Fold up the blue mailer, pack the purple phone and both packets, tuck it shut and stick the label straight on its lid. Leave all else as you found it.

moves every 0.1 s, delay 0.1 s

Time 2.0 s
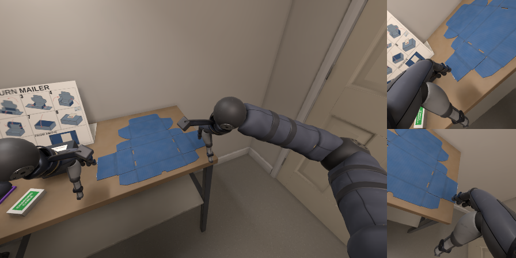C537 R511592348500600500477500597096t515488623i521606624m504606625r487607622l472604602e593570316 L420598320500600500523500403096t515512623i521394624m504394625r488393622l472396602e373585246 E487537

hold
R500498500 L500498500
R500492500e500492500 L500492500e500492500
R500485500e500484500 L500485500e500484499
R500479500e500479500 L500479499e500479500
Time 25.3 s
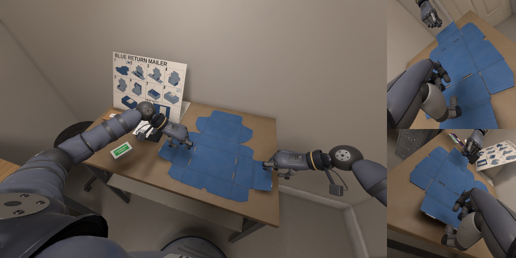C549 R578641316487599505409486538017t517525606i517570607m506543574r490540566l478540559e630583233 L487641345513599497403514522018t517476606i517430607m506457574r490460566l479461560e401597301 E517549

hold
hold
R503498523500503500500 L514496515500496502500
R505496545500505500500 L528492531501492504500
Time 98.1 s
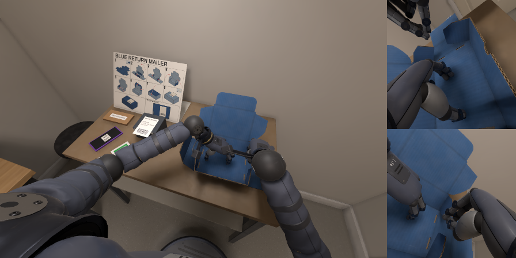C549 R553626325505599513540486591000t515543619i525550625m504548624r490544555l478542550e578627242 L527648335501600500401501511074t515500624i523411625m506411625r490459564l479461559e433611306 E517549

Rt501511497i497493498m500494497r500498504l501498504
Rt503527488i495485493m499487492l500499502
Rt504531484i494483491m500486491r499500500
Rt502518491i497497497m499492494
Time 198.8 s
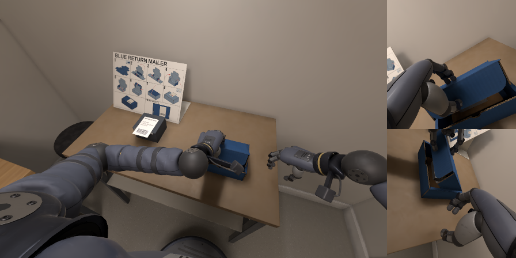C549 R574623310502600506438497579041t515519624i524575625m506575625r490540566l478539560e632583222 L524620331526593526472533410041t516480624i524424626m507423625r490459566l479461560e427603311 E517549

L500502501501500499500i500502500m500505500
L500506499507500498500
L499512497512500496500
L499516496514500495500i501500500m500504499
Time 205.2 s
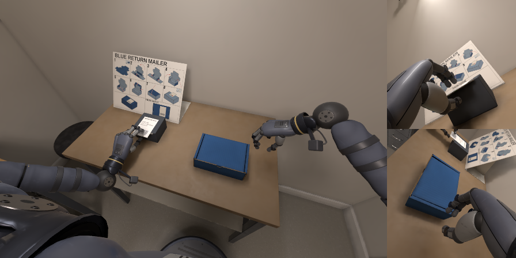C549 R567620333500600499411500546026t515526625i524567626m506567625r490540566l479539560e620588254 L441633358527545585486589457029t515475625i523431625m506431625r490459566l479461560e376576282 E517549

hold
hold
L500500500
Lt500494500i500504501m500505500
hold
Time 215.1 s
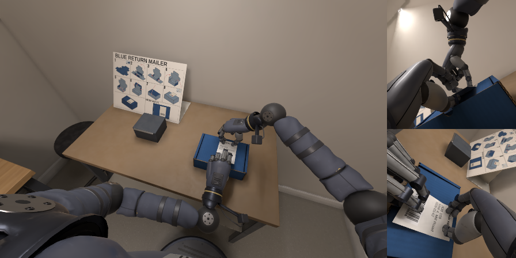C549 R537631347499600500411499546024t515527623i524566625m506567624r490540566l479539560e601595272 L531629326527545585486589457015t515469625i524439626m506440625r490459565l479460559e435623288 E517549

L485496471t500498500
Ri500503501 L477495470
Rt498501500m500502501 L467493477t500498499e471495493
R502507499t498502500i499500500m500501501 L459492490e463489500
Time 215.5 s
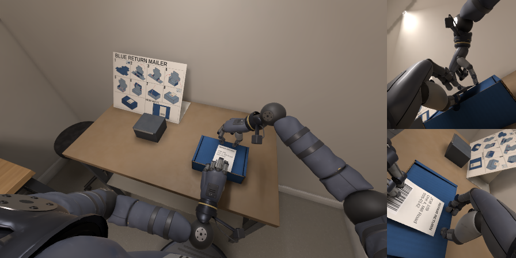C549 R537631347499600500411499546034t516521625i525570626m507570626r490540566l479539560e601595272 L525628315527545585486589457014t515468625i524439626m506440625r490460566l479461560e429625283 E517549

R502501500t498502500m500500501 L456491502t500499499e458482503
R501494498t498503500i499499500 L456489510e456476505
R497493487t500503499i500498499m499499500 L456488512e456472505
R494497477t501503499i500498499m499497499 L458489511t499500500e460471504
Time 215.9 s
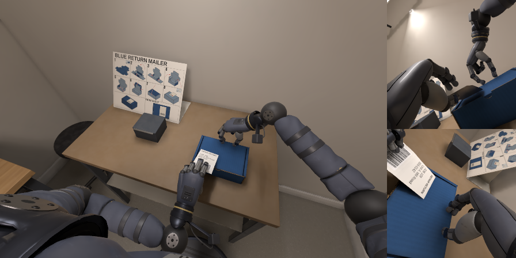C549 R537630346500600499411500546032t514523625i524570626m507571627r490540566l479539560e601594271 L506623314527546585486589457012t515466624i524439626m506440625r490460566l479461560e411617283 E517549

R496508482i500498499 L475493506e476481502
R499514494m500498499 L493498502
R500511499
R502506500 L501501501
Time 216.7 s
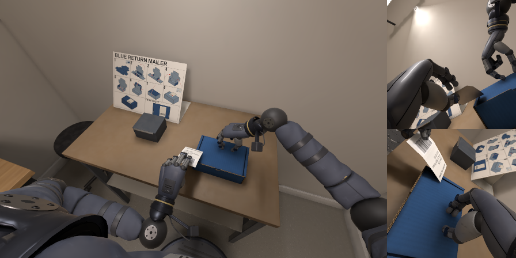C549 R535630339500600499411500546026t515526624i524567625m506568625r490540566l479539560e604596268 L494620317527545585486589457013t514467625i524439626m506440625r490460566l479461560e400608284 E517549

R495508483 Lt501500500
R498514495
R499512500 Lt501500499
R500506500
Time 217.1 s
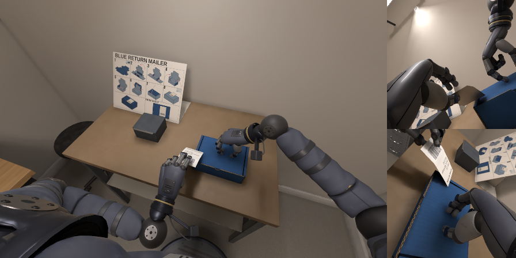C549 R533631333500600500411500546026t515526624i524567625m506567625r490540566l479539560e605598265 L494620317527545585486589457013t515467625i524439626m506440625r490460566l479461560e400609285 E517549

R501499500
R500491498
R496490489
R493496479
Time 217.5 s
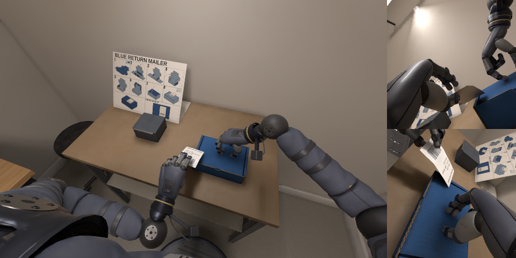C549 R533630332500600499411500546026t515526624i523567625m506567625r490540566l479539560e606597264 L494620317527545585486589457013t515467624i524439626m506440625r490460566l479461560e400609284 E517549

R495508484
R499516495 Lt499500500
R500513500
R501507500
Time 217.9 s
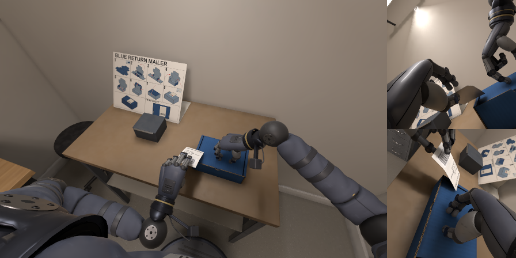C549 R531632327500600500411500546026t515526624i523567625m506567625r490540566l479539560e607599262 L494620317527545585486589457013t515467624i524439626m506440625r490460566l479461560e400609285 E517549

hold
hold
hold
Lt500499501
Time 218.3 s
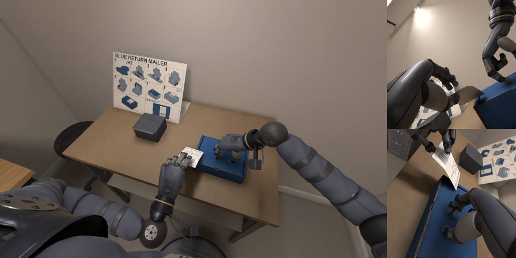C549 R531632327500600500411500546026t515526624i523567625m506567625r490540566l479539560e607599262 L494620317527545585486589457013t515467624i524439626m506440625r490460566l479461560e400609285 E517549

L501501502
Ri501500501m501502502
Rt500500501 Lt501500500
hold
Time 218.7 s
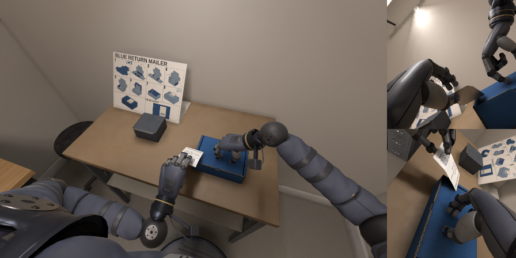C549 R531632327500600500411500546026t515526624i524567625m506567625r490540566l479539560e607599262 L494620317527545585486589457012t515467625i524439626m506440625r490460566l479461560e400609285 E517549

Ri500501500
R501507500t499499500i500503500m500504501 Lt500502499i500499499m500499500
R501499500t499489500i500512500m500514501 Lt500511499i500491499m500490500
R502488500t499483500i500515500m500520501 Lt500522499i500482500m500482501
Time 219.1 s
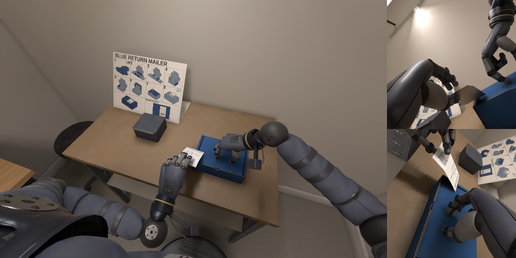C549 R532632327500600500411500546025t516527625i524567626m507566625r490540566l479539560e607599262 L494620317527545585486589457013t515467625i524439626m506439625r490460566l479461560e400609285 E517549

R513476498t500487500m499518500 Lt500525498i500483500m500483500
R529472493t500495499i500504499m499504499 Lt500520498
R542479490m500496499 Lt500512498
R548488490t500501500i500499500
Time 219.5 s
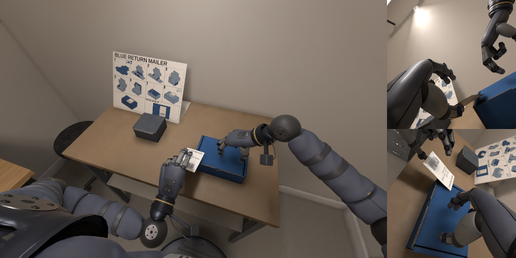C549 R538623325500600499411500546057t515512625i524582625m506586626r490540566l479539560e612595260 L494620317527545585486589457056t515492623i524421625m506421625r490460566l479461560e400609284 E517549

R550493491 Lt500499500
R550493492 Lt500496500
R549493491 Lt500494501
R548494491 Lt500494501
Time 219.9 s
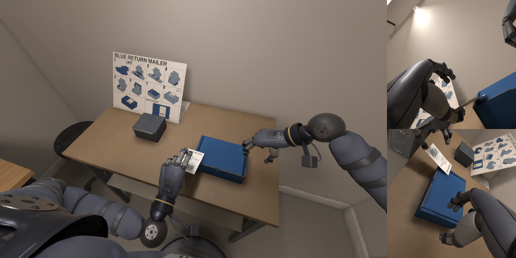C549 R560619321500600500411500546053t515513625i524581625m507581625r490540566l479539560e623589248 L494620317527545585486589457060t515495622i524420625m506420625r490460566l479461560e400609284 E517549

R533496494 Lt499495501
Re505493494 Lt499496501
Lt499497501
R499500501 Lt500497501
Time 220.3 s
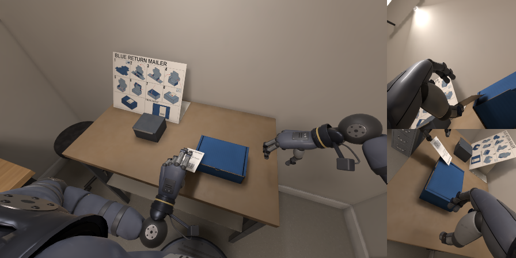C549 R574617319500600500411500546053t515513625i524581625m507581625r490540566l479539560e627585240 L494620317527545585486589457054t515489623i524420625m506420625r490460566l479461560e399609285 E517549

hold
Lt500498500
R500500499 L500500499
R500500499 L500500499t500499500
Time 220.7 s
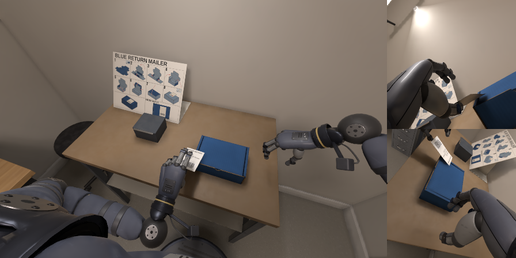C549 R574617319500600499411500546053t515513625i524581625m507581625r490540566l479539560e628585240 L494620317527545585486589457051t515486624i524420625m506420625r490460566l479461560e400609284 E517549

hold
L500499499t500501500
hold
hold
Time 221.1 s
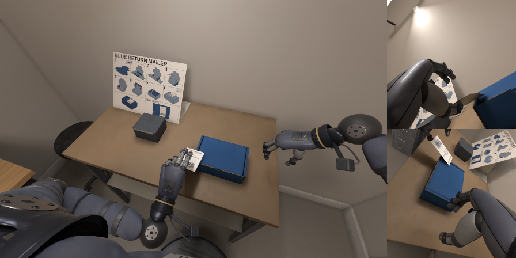C549 R574617319500600499411500546053t515513625i524581625m507581625r490540566l479539560e628585240 L494620317527545585486589457050t515485624i524420625m506420625r490460566l479461560e400609284 E517549

Lt501501500
Lt501498500i500501500m500501500
Lt500495500i500505500m500505500
L500501500
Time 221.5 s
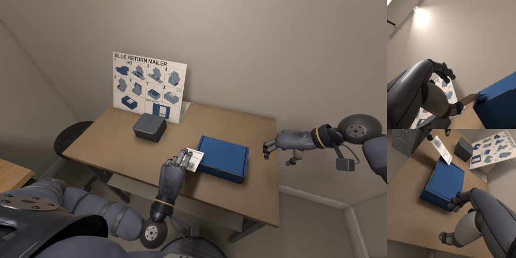C549 R574617319500600499411500546053t515513625i524581625m507581625r490540566l479539560e628585240 L494620317527545585486589457051t515486624i524420625m506420625r490460566l479461560e400609284 E517549

Lt500496500i500505500m500505500
L500500500t500502500i500504500m500505500
Li500504500
Li500504500m500504500
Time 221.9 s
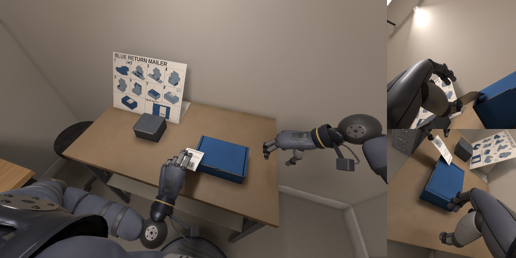C549 R574617319500600499411500546053t515513625i524581625m507581625r490540566l479539560e628585240 L494620317527545585486589457040t515482624i524426625m506427625r490460566l479461560e400609284 E517549

Li500504500m500504500
Li500504500m500504500
Li500504500m500504500
Li500504500m500504500
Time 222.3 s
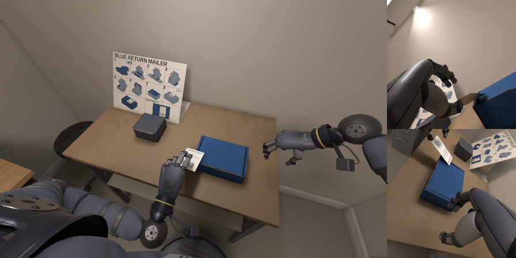C549 R574617319500600499411500546053t515513625i524581625m507581625r490540566l479539560e628585240 L494620317527545585486589457038t515484624i524431625m506432625r490460566l479461560e400609284 E517549

Li500504500m500504500
Li500504500m500504500
Li500504500m500504500
Li500504500m500504500
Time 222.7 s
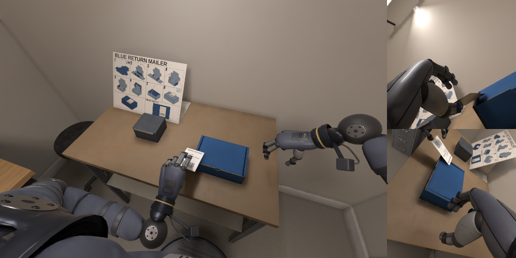C549 R574617319500600499411500546053t515513625i524581625m507581625r490540566l479539560e628585240 L494620317527545585486589457033t515484624i524436625m506437625r490460566l479461560e400609284 E517549

Li500504500m500505500
Li500504500m500505500
Li500504500m500505500
Li500504500m500505500
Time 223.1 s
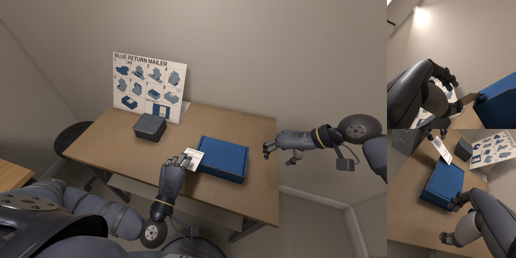C549 R574617319500600499411500546053t515513625i524581625m507581625r490540566l479539560e628585240 L494620317527545585486589457028t515484624i524441625m506442625r490460566l479461560e400609284 E517549

Li500505500m500505500
Li500505500m500504500
Lt500495500m500501500
Lt501483498i498504498m499504497r500500499l500500499
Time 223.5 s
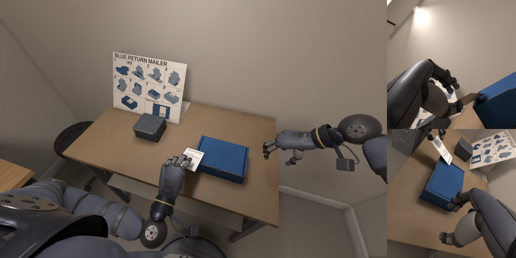C549 R574617319500600499411500546053t515513625i524581625m507581625r490540566l479539560e628585240 L494620317527545585486589457022t515484624i524447625m506448625r490460566l479461560e400609284 E517549

Lt502469492i497510494m499511493r500500497l501500497
Lt504460484i496515491m498516489
Li497512493r500500497l501499497
Lt503471486i496516493m497515492r500500497l501500497
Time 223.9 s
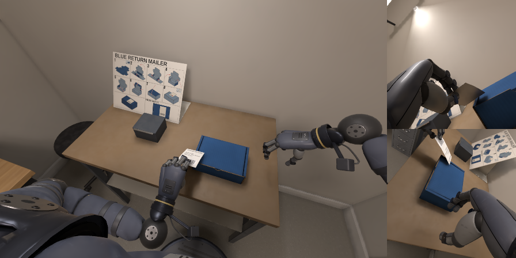C549 R574617319500600499411500546053t515513625i524581625m507581625r490540566l479539560e628585240 L494620317527545585486589457000t516464621i522453622m506455621r490460564l479461558e400609284 E517549

Li496518493r500500497
L500500501t503471486i495518492m498516492r500500497l500500498
Lt504467484i494519490m497516491r500500497l500500498
Lt504465483l500500498
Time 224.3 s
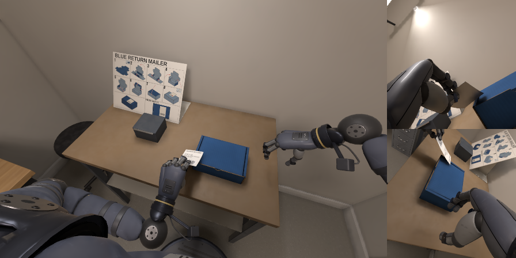C549 R574617319500600499411500546053t515513625i524581625m507581625r490540566l479539560e628585240 L494620317527545585486589457000t516465622i522455624m506457622r491460560l480461555e400609284 E517549

hold
L500500501t504465482m497515489r499499498l500499499
hold
L501501501
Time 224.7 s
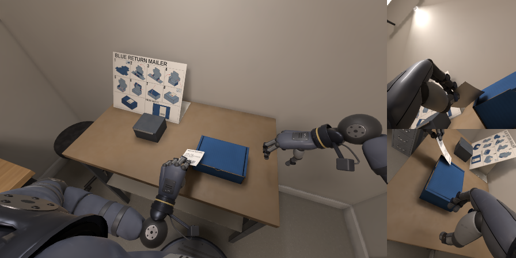C549 R574617319500600499411500546053t515513625i524581625m507581625r490540566l479539560e628585240 L494620317527545585486589457000t517465622i523455624m506457624r491460558l479461553e400609284 E517549

Lm497516488r500498499l500499499
hold
hold
hold
hold
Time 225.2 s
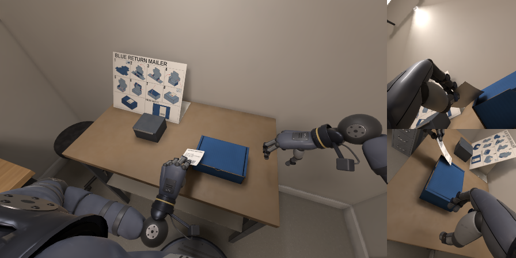C549 R574617319500600499411500546053t515513625i524581625m507581625r490540566l479539560e628585240 L495621318527545585486589457000t517465622i523455624m506457623r490458556l478459551e400609284 E517549

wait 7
Lt503466482i493519489r499499499l500499500
L499500501
hold
hold
R498500502t500501500i500498500m500498500 L501493503
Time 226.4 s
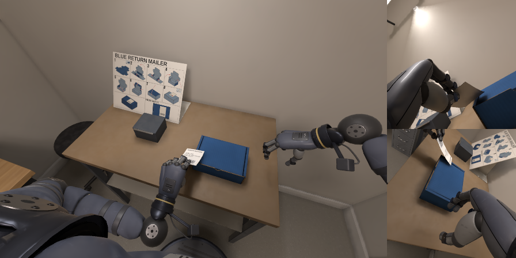C549 R574617319500600499411500546053t515513625i524581625m507581625r490540566l479539560e628585240 L494621318527545585486589457000t516465622i523455624m506457623r489457556l478458551e400609285 E517549

R496501505t500509500i500490500m500490500 L503485507
R495502507t500511500i500488500m500488500 L505482509
R496502507t500511500i500493500m500490500 L507483509501500502500
R496501506t500504500i500495500 L515483509502501505500
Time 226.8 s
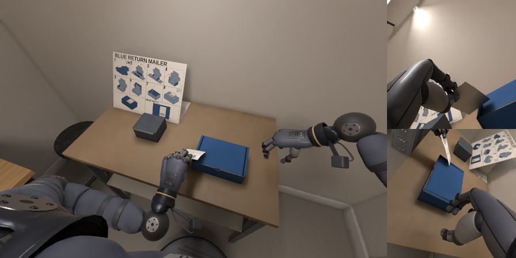C549 R572618321500600499411500546034t515521625i524571626m507571625r490540566l479539560e627585242 L496615321527545585486589457000t516465622i523455624m506457623r489457556l478458551e400608286 E517549

R496501505501501500500i500499500m499500500 L523483509503502508500e519505516
R496502506t501506498i499495499m500497499r500500499l500500499 L529487509503502509500e525507517
R495502506t500501500i500499500m500499500r499500500l500500499 L532491509503502507500e529510514
R495502506t500506498i499497499m500497499r500500499 L533497508502501504500e531512510
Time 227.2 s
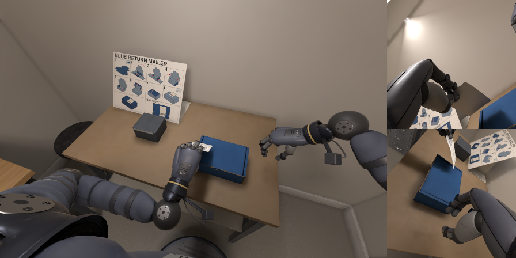C549 R570618324500600500412500547025t515527624i524567625m506567625r490540566l479539559e625586245 L507608325523545586474589461000t516465622i523455624m506457623r489457556l478458551e408610292 E517549

R496502506t500499500i500501500m500501500r500500501l500500501 L533502506e533512507
R496501506500501500500t500499500 L533504506
R496501505 L534504506
R496501506 L534504506
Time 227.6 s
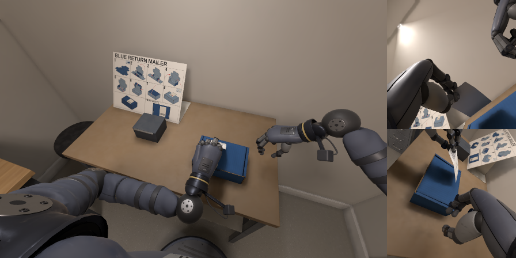C549 R568619326500600500412500548025t515527624i523567625m506567625r490540566l478539560e624587247 L522609328522544587472588462000t516465622i523455624m506457623r489457556l478458551e423615296 E517549

R496501506m500500501 L531504505
R497501503 L519503503e518502504
hold
hold
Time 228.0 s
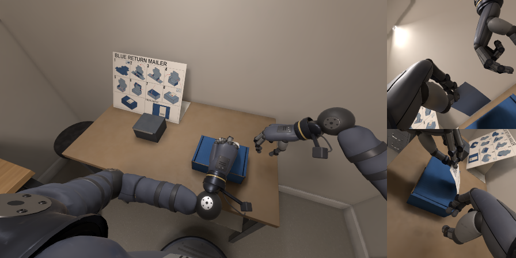C549 R567620328500600500412500548026t515527624i523567625m506567626r490540567l478539560e622588250 L532610330522544587472588462000t516465622i523455624m506457623r489457556l478458551e435618297 E517549

Lt502466483m497517487
R498500501 L500501499
R489502507 L499508498499501501500
R478503512 L498514495
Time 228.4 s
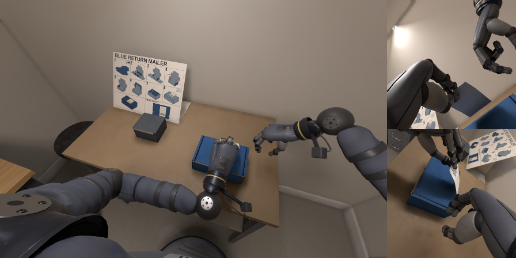C549 R566620329500600500412500548026t515526624i523567625m506567626r490540567l478539560e622588250 L532611330523544587472588462000t516465623i523455624m506457623r489457556l478458551e435618297 E517549

R473504515 L496517492
R473504515 L495517490
R473504514 L496518490
R474504514 L497518491
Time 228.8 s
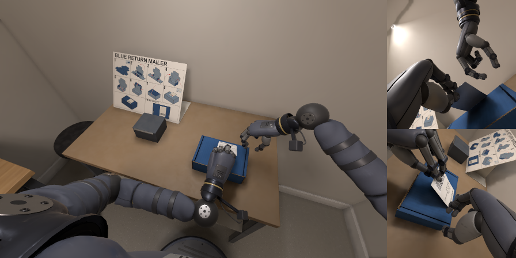C549 R555622335500600499412500548026t515527624i523567625m506567626r490540567l478539560e616590258 L531618326523545586471588462000t516465623i523455624m506457623r489457556l478458551e433620294 E517549

R474505513 L497518492
R473507512 L497517494e499502497
R472509510 L499510497
R475510508
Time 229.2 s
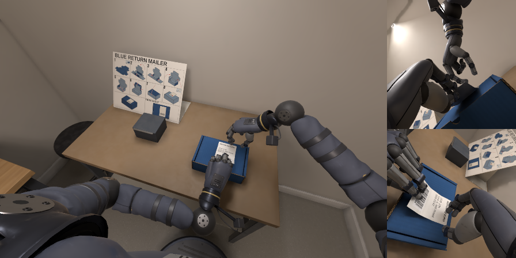C549 R543624341500600500412500548026t515526624i523567625m506567626r490540567l478539560e608592266 L530626323523545586471588462000t516465623i523455624m506457623r489457556l478458551e432621291 E517549

R485506504 L500500500
R495502501
hold
hold
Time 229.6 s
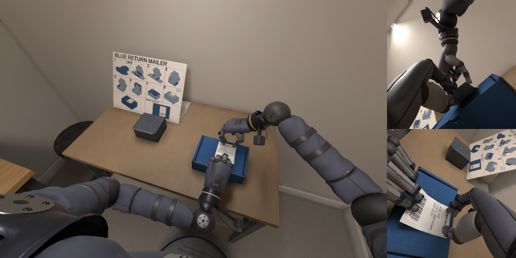C549 R537626342500600500412500548026t515526624i523567625m506567626r490540567l478539560e604594270 L530626323523545586471588462000t516465623i523455624m506457623r489457556l478458551e432621291 E517549

R497507499
R494514499
R496514499
R499510500
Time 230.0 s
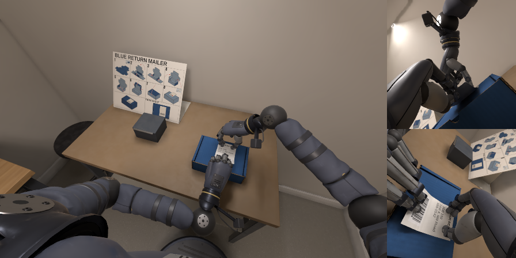C549 R535630342500600500412500548026t515527624i523567625m506567626r490540567l478539560e603595269 L530626323523545586471588462000t516465623i523455624m506457623r489457556l478458551e432621291 E517549

R501507500
Rm500502501
R501506500t500500501
hold
Rt500502500i500499500m500500501r500500499l501500499 Lt501474489i494515492m498513490
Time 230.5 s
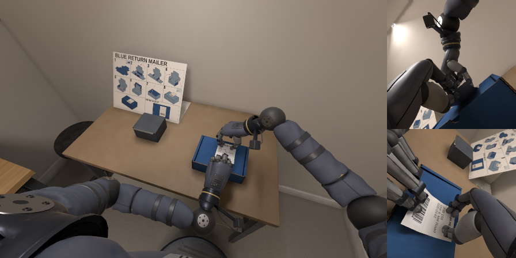C549 R535631342500600500412500548025t515526624i523567625m506566625r490540567l478539560e602596269 L530626324523545586471588462000t516465623i523455624m506457623r489457556l478458551e432621291 E517549

Rt500507498i500497499m500498499r500500497l501500498 Lt500491497i498505498m499505497
Rl501500497 Lt500501500i500499500m500499500
Rt500504499i500499500m500499500r500500497 Lt500502500i500498501m500498500
Rr500500497l500500497 Lt500502500i501493502m500496500
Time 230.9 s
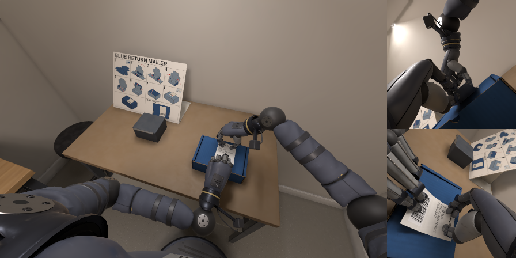C549 R535631342500600500412500548020t515529623i523565624m506565624r490540564l479539558e602596270 L530626324523545586471588462000t516468623i522455624m506457623r489457556l478458551e432621291 E517549

Rt500503500i500500501r500500497 Lt500503499i502492502m500495500
Rr500500497l500501498 Lt500507500i501484500m500484501r500502504l501502503
Rt500502500r500501498 Lt499508501i501485501m500485502r500501504l500501503
Rt500501500i500502500 Lt498507502i500487501m500488502r500502507l501502505
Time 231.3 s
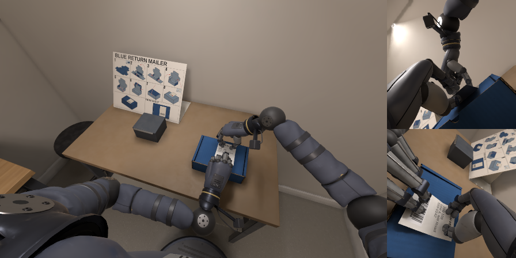C549 R535631342500600500412500548020t515529624i523564625m506564624r490540560l479540555e602596270 L530626324523545586471588462012t517473623i523446626m506446624r490459558l478459553e432621291 E517549

Rm500502500r500501501 Li500495500
Rt500499500l500500501 Lr500500504l500500502
Rm500502501r500500502l500500502 Lt498500500r500500502l500500502
Ri500502501r500500502 Lt497499500r500500502
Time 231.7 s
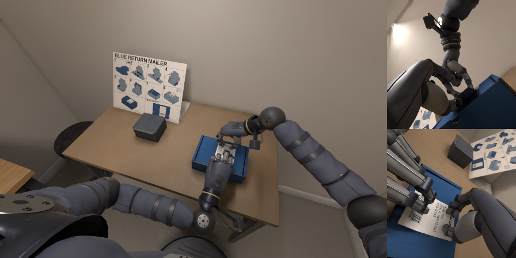C549 R535631342500600500412500548021t515529623i523565624m506565624r490541561l479540555e602596270 L530626323523545586471588462025t516478625i523438625m506438625r490459564l478460557e432621291 E517549

hold
Rt500500501i500501501 Lt497499500r500500502l501500501
Ri500502501 Ll501500501
Rt500499501r500500501l501499501 L498499498
